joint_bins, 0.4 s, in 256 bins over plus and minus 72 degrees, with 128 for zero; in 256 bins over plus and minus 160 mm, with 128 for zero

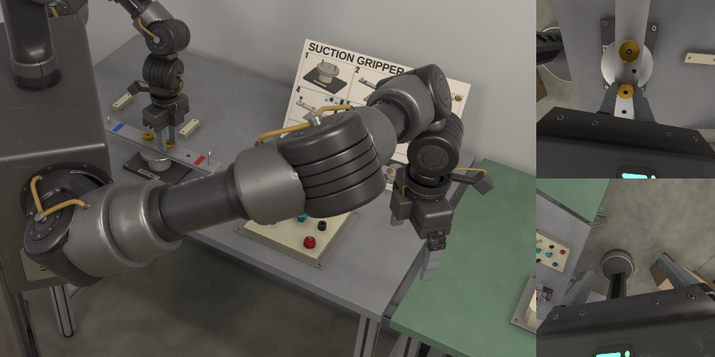R joints 126 25 -126 89 -72 32 148, 574 -267 418, 0 0 -100, 0 -100 0, 110. L joints 77 77 -117 122 -56 -22 -105, 298 462 94, 0 0 -100, 81 59 0, 27. Torso joints 941. Base. Camera 104 -1017 1311, 22 71 -67, 96 -26 3

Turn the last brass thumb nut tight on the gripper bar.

128 128 128 128 128 128 128 255 128 128 129 128 128 128 49 0 128 128 128 128
